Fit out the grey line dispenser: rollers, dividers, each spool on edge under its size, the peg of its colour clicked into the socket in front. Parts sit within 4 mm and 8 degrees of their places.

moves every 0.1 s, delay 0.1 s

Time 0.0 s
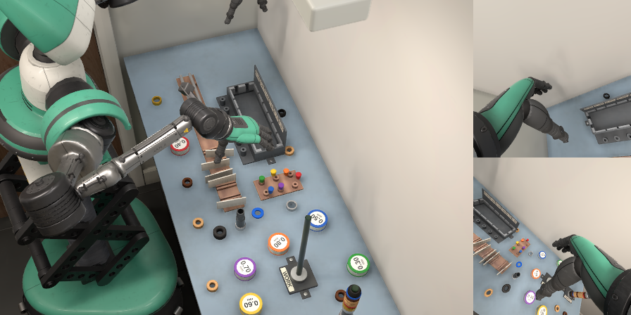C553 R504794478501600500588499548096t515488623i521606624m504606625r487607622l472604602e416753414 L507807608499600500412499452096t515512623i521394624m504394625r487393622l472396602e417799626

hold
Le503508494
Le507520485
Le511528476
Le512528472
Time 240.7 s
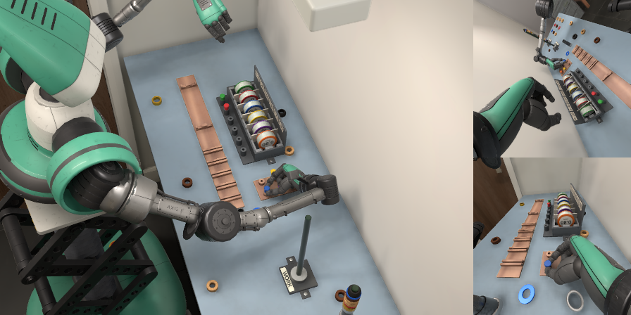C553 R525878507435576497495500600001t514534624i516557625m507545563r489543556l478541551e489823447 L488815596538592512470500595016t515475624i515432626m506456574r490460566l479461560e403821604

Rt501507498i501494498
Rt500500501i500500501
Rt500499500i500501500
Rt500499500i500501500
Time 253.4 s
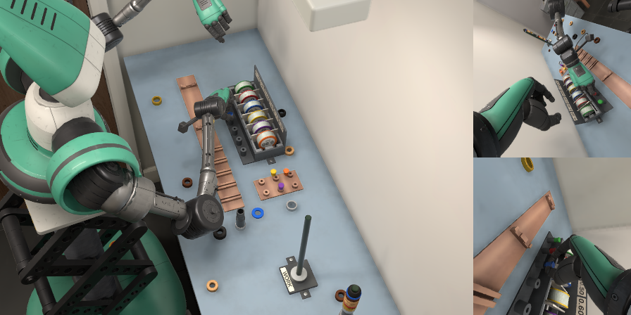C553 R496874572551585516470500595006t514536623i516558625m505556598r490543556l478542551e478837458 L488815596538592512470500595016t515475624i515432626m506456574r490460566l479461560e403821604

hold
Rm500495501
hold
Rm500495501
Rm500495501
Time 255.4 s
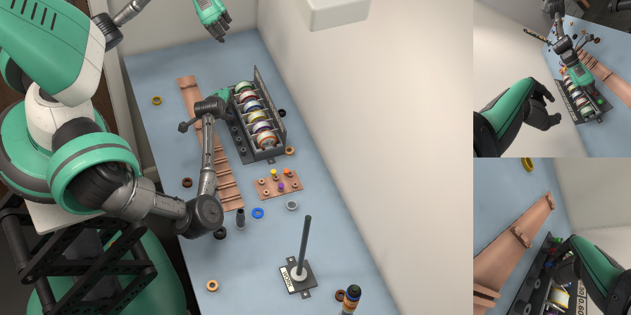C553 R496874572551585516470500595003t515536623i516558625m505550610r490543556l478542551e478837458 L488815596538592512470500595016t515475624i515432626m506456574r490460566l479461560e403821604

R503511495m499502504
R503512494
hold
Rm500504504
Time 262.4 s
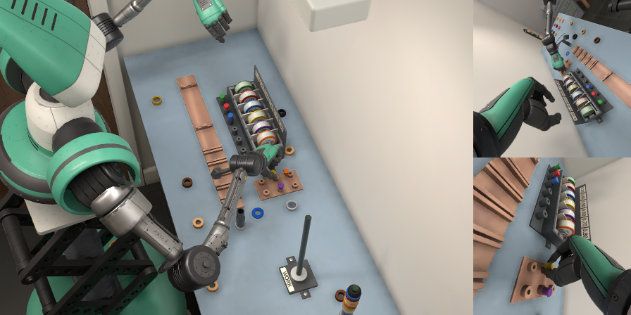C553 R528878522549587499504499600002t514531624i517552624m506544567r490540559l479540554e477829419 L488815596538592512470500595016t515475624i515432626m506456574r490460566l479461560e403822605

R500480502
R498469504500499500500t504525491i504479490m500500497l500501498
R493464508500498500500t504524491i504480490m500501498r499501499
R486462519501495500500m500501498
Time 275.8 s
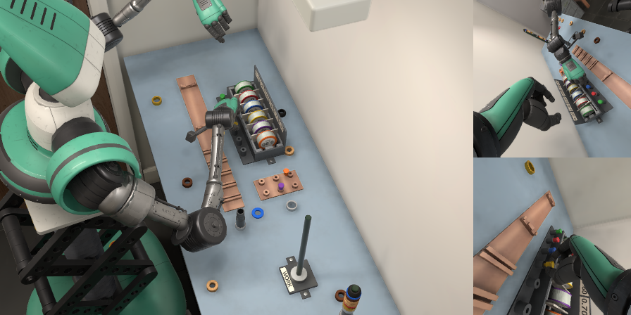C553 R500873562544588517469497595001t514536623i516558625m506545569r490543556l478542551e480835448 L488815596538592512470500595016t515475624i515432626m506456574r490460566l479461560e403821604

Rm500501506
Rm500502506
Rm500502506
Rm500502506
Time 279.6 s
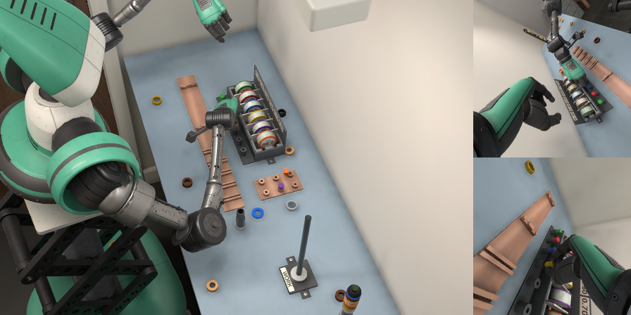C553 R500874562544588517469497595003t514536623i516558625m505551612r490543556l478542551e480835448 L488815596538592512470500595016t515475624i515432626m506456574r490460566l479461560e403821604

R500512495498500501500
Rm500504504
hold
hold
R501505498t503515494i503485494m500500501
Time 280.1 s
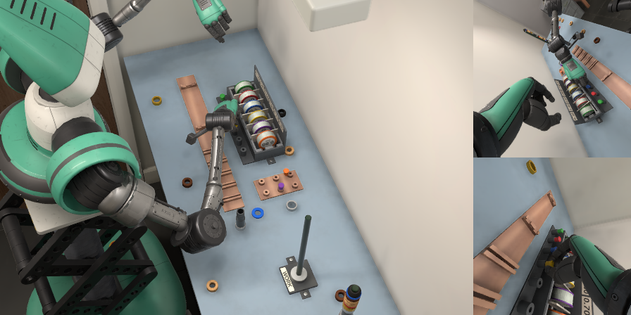C553 R500875561543588517469497595003t515537623i516559625m505551612r490543556l478542551e480836447 L488815596538592512470500595016t515475624i515432626m506456574r490460566l479461560e403821604

R501502500
R500500501
R500498501
Rm500501501
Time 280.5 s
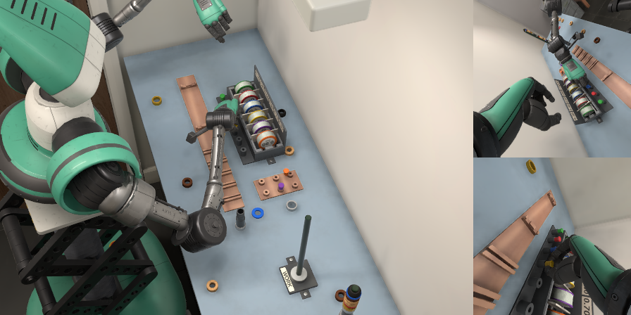C553 R500875561543589516469498595004t516536623i516559625m505551612r490543556l478542551e480835448 L488815596538592512470500595016t515475624i515432626m506456574r490460566l479461560e403821604

Rt502510497i501491497m500502502
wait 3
Rt501508498i501493498m500501501
R500500500t500503499i500498499m500500501
Rt500499500i500501500m500500499
Rt500499500i500501500m500500499
R500499500t500498500i500502500m500500499
R500497500t500498500i500503500m500500501
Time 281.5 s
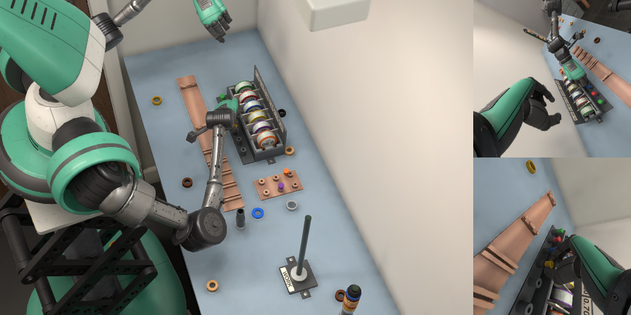C553 R500874561543589516469498595008t516533624i517561625m505551612r490543556l478542551e480835448 L488815596538592512470500595016t515475624i515432626m506456574r490460566l479461560e403821604

R500489500t500495500i499505500m501493489r500499502l500499502
R501481498t499495500m501491477r500499504l500499503
R507477488500502500500
R514479476500505500500m501497480r500499506l501499505
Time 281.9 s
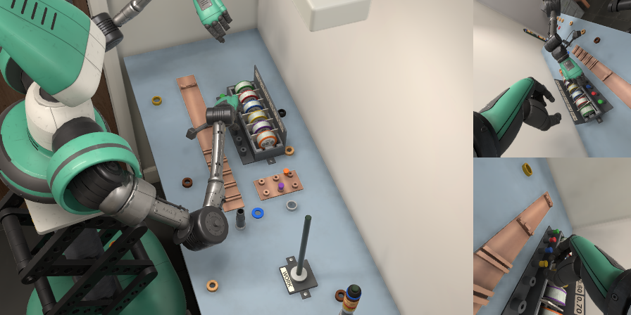C553 R501868560543589516470498595011t516528624i516566625m506543592r490542559l478541553e482833447 L488815596538592512470500595016t515475624i515432626m506456574r490460566l479461560e403821604

R522485464500507499500i499500500m500500486r500499505l500499503e506489469
R527492457500509499500m500500491r500499505l500500503
R530496453499509499500m500501493r500499503l500500502
R529498452499509499500r500500502
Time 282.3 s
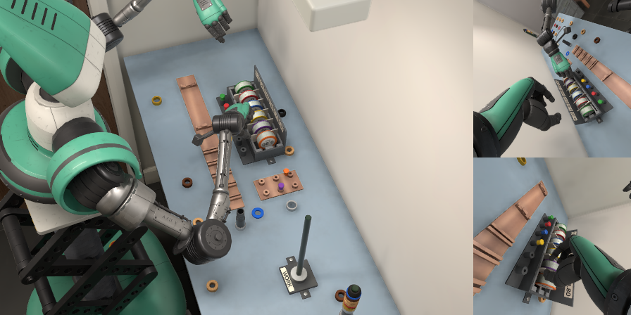C553 R511864544546588511481498598012t515528624i515565625m506543579r490540565l478540557e483829433 L488815596538592512470500595016t515475624i515432626m506456574r490460566l479461560e403821604

R530500452499509499500m500500496
R530502452500510499500l500500501
R530502453500510499500
R529504454499509499500m500500499
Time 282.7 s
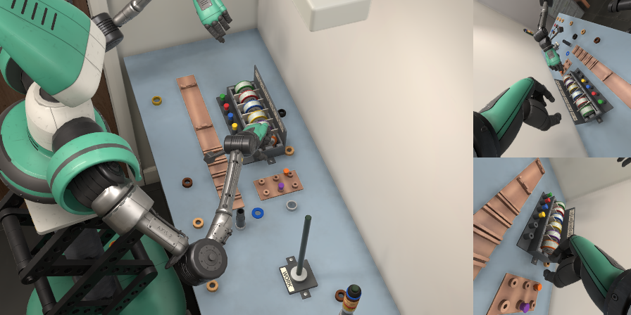C553 R522864527548588505492498600012t515528624i515565625m506543575r490541566l478540558e481825421 L488815596538592512470500595016t515475624i515432626m506456574r490460566l479461560e403821605

R525508459499508500500
R520513467499507500500l501499501
R513516479
R507515490500502499500
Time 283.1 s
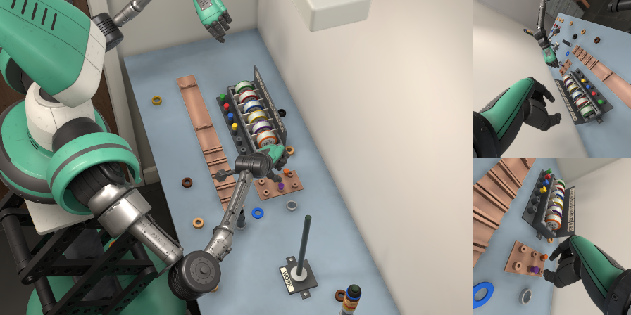C553 R532867511548587499502499600012t515528624i515565625m506544575r490541566l479539559e478820410 L488815596538592512470500595016t515475624i515432626m506456574r490460566l479461560e403821604

R502510497
hold
R499501500
hold
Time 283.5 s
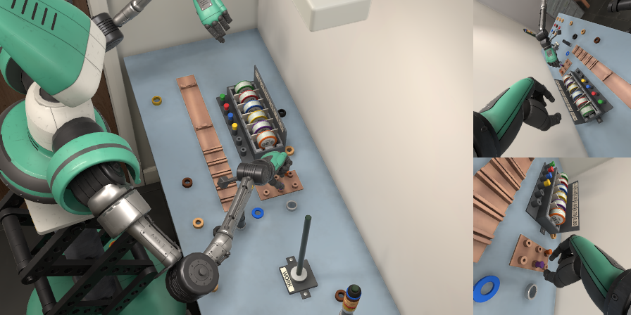C553 R533871510549587499503499600012t515528624i515565625m506544575r490541566l479539560e477820409 L488815596538592512470500595016t515475624i515432626m506456574r490460566l479461560e403821605

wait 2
R500503500
R500507500
R500511500499500501500
R500512500
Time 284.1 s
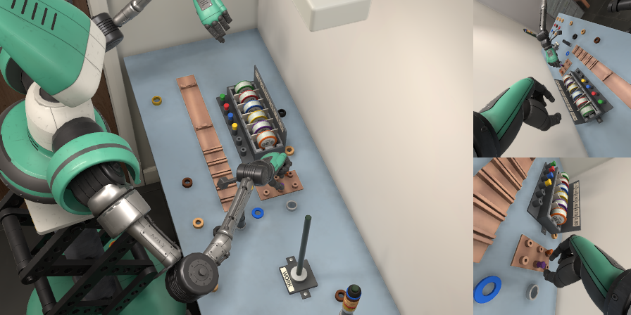C553 R533872510549587499503499600012t515528624i515565625m506544575r490541566l479539560e477821409 L488815596538592512470500595016t515475624i515432626m506456574r490460566l479461560e403821604

R500512500500500500500
R500510499
R499505500
R499502500
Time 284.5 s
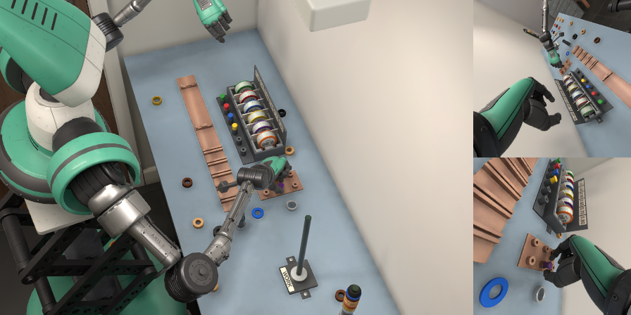C553 R533877510549587499503500600012t515528624i515565625m506544575r490541566l479539560e476823410 L488815596538592512470500595016t515475624i515432626m506456574r490460566l479461560e403821605

hold
hold
hold
Rt500504500i500496500
R500499500
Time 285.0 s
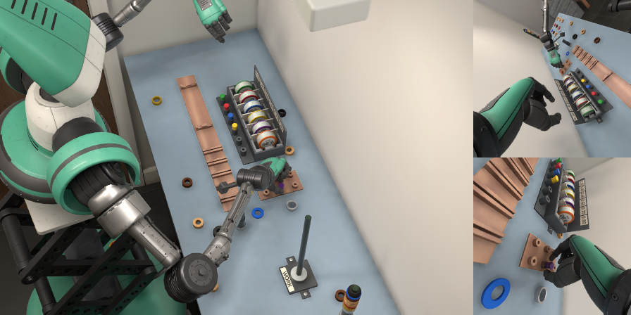C553 R533878510549587499503500600012t515528624i515565625m506544575r490541566l479539560e476823410 L488815596538592512470500595016t515475624i515432626m506456574r490460566l479461560e403821604

Rt500504500
Rt500504500i501496500
Ri501496500
Rt499503500
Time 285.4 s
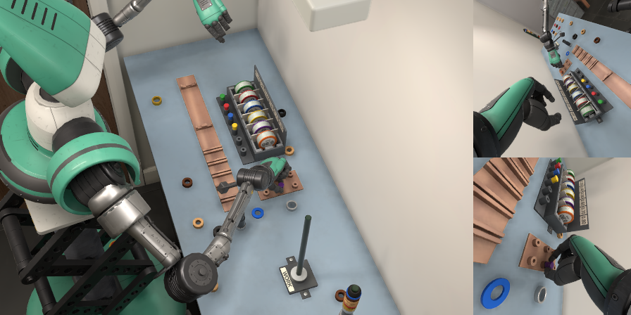C553 R533878510549587499503500600005t515532624i516561625m506543574r490541566l479539560e476823410 L488815596538592512470500595016t515475624i515432626m506456574r490460566l479461560e403821604

Rt499500500i500499500
Rt501510497i501491497m500500498r500500499l500500499
Rt502515495i502485495m500500497r500500497l500500497
Rt502512496i502489496m500500497l501500497
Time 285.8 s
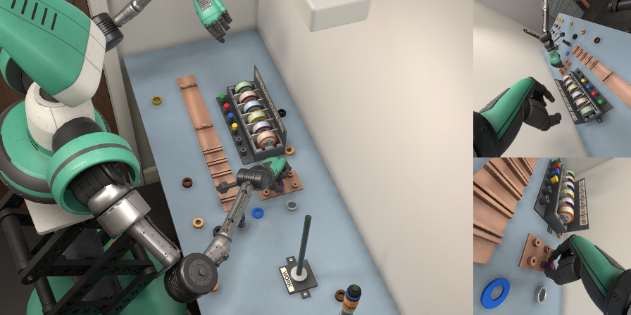C553 R533878510549587499503500600002t515534624i516558625m506544573r490541565l479539559e476823410 L488815596538592512470500595016t515475624i515432626m506456574r490460566l479461560e403821604

Rt502513496i502488496m500500497r500500497
Rm500500497r500500497l501501497
Rt502514496i502487495m500500497
Rm500500497r500500497
Rt502514495i502486495m500500497r499500497l500500498
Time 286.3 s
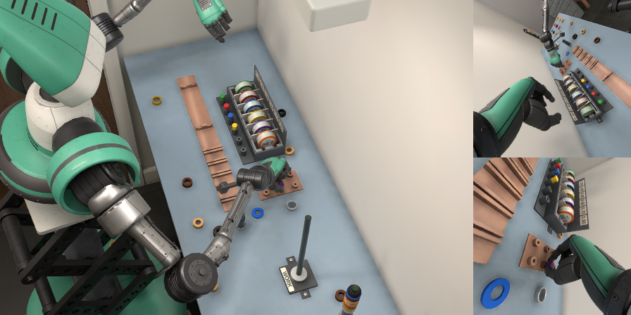C553 R533878510549587499503500600001t515535624i517558625m506544569r491540561l479540555e476823410 L488815596538592512470500595016t515475624i515432626m506456574r490460566l479461560e403821604

R500498500t502515495m500500497l500500498
R500489500t503516494i502485494m500500497r500501497l500500498
R499479501i502484493m500500497r500501498l500501498
R494474508500498500500t503516494i502483493
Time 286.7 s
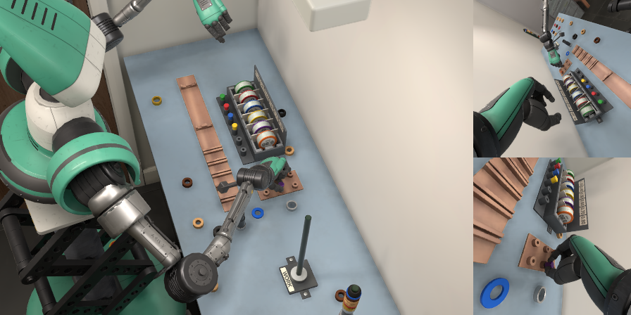C553 R533876510549587499503500600001t515535624i517558625m506544566r490540558l479540553e476822410 L488815596538592512470500595016t515475624i515432626m506456574r490460566l479461560e403821604

R487475518500495500500t503517494m500501498r500501499
R478484532501492500500l500501499
R470493542502490500500t503518493i503483493r500501499
R466500547502488500500r499501499
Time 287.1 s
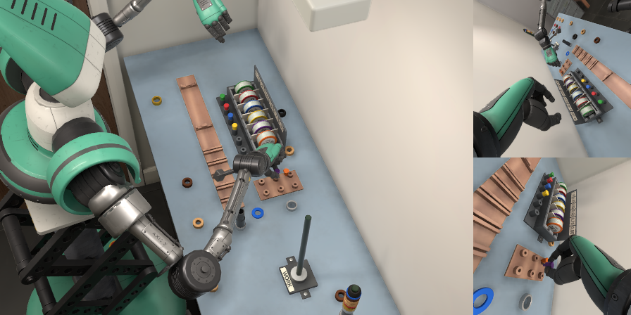C553 R528867516549587502497499600001t516535624i516558625m506545563r490542557l479541551e479822413 L488815596538592512470500595016t515475624i515432626m506456574r490460566l479461560e403821604

R466499547502488500500r499501499
R466500547502488500500
R466500546502488500500t503518493i501481492
R470501542502489500500
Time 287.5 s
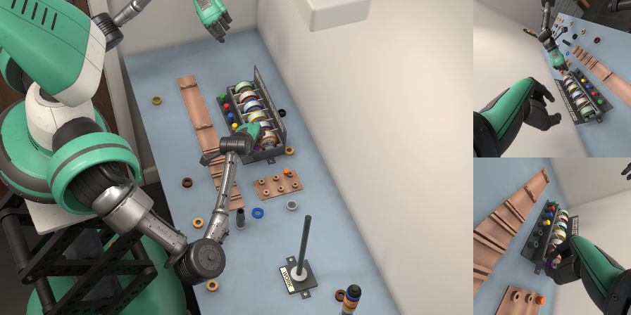C553 R513867538547587513479496598001t516535623i519558625m506545563r490543556l478542551e481830428 L488815596538592512470500595016t515475624i515432626m506456574r490460566l479461560e403821604

R475502536502491500500t503519493
R483507524502494500500t504521492i501479490
R491511512501497500500
R496510503t505523491i503477490
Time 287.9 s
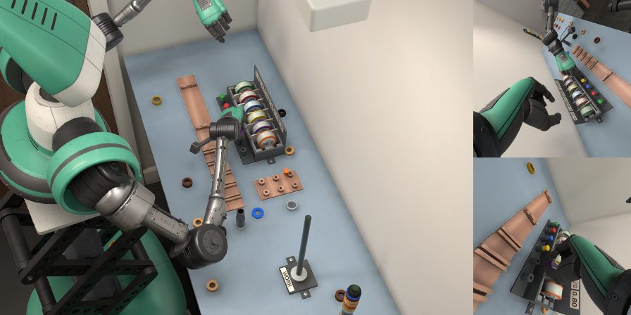C553 R504868551546587520469495595001t516535624i518558625m506545563r490543556l478542551e481833436 L488815596538592512470500595016t515475624i515432626m506456574r490460566l479461560e403821605

R499504501t503524490
R500501500
hold
hold
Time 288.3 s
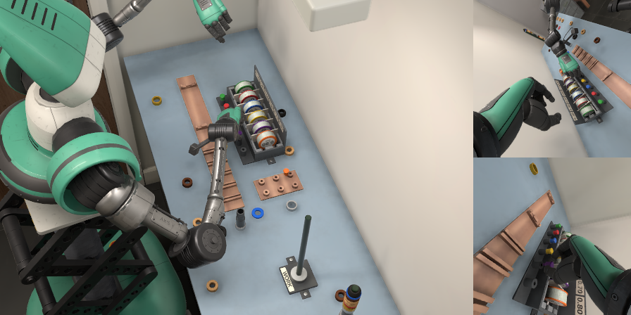C553 R503871552545587520468494595001t518536624i516558625m506545563r490543556l478542551e480834437 L488815596538592512470500595016t515475624i515432626m506456574r490460566l479461560e403821604

R500500500498500499500
R500500500496501497500
R500500501495501496500t501523491i505476489
R499500501495501496500
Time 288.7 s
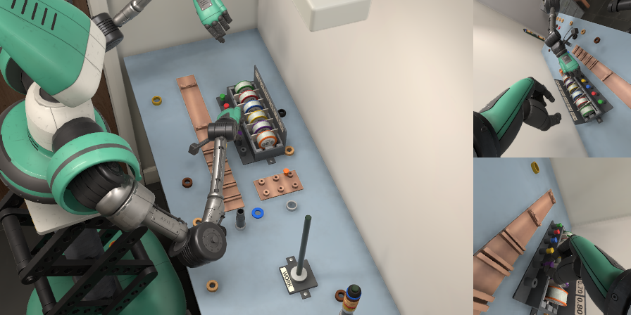C553 R503872551548586517469498595001t518536624i516558625m506545563r490543556l478542551e480834438 L488815596538592512470500595016t515475624i515432626m506456574r490460566l479461560e403821604

R500503500
R500505500
R500507499
R499508499t501524490i505475488
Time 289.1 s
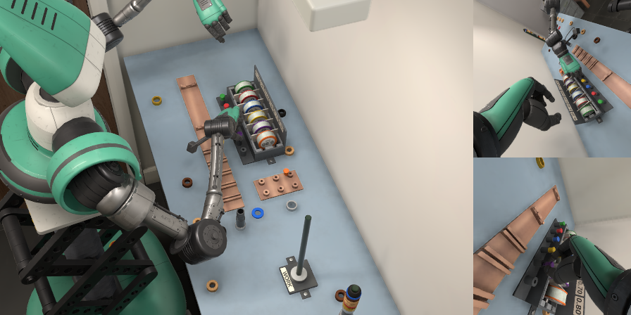C553 R503872552550585514469503595001t517536624i516558625m506545563r490543556l478542551e480834439 L488815596538592512470500595016t515475624i515432626m506456574r490460566l479461560e403821605

R500508499
R500508499
hold
hold
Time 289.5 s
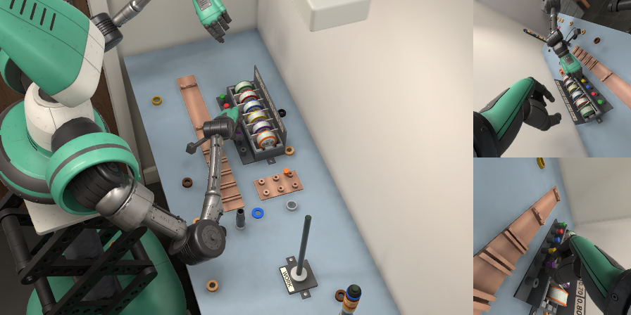C553 R503873552551585514469502595000t514536624i516558625m506545563r490543556l478542551e480835439 L488815596538592512470500595016t515475624i515432626m506456574r490460566l479461560e403821604

Rt505524489i505474487
hold
hold
R502503499
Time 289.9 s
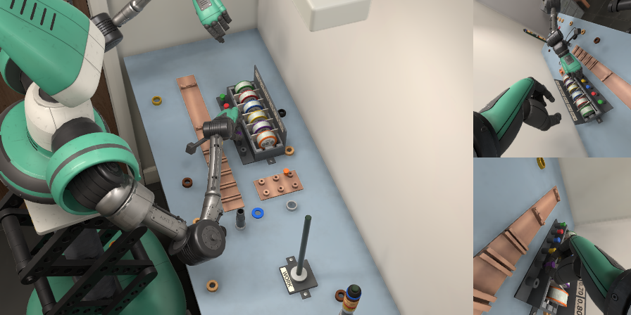C553 R502873552551585514469502595000t514536623i516558625m506545563r490543556l478542551e480835439 L488815596538592512470500595016t515475624i515432626m506456574r490460566l479461560e403821604

R502500499e504496500
R502497500
R501496500
hold
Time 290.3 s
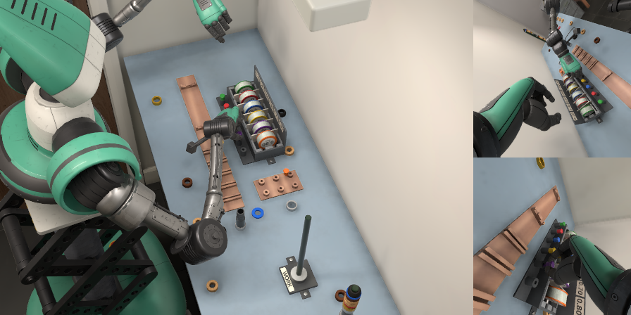C553 R503872552550585514469503595000t515536623i517558625m506545563r490543556l478542551e481834439 L488815596538592512470500595016t515475624i515432626m506456574r490460566l479461560e403822605

R500498499
hold
R500499500
hold
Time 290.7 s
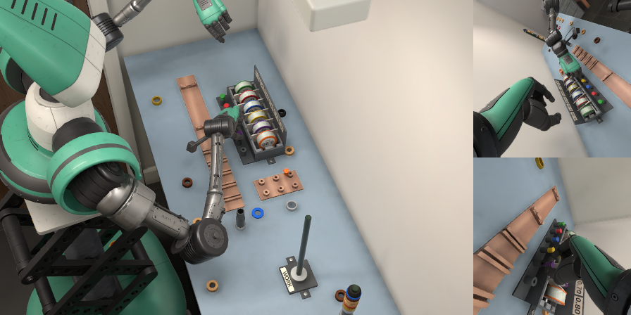C553 R503872552550585514469503595000t515536623i517558625m506545563r490543556l478542551e481833439 L488815596538592512470500595016t515475624i515432626m506456574r490460566l479461560e403821605

hold
R500500499502499503500
R500500499504499506500
R501500498505499508500
R500499499505499508500
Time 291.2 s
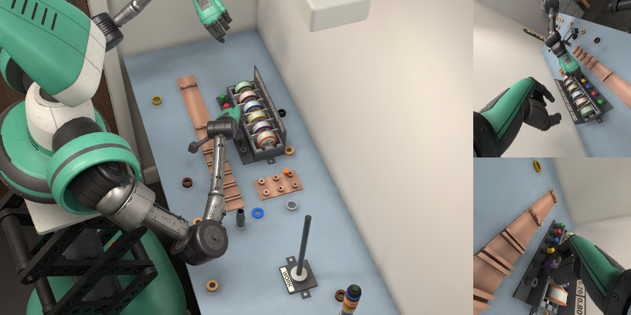C553 R503872551544588518468497595000t515536623i517558625m506545563r490543556l478542551e481833437 L488815596538592512470500595016t515475624i515432626m506456574r490460566l479461560e403821605

R500499499504499505500
hold
hold
hold
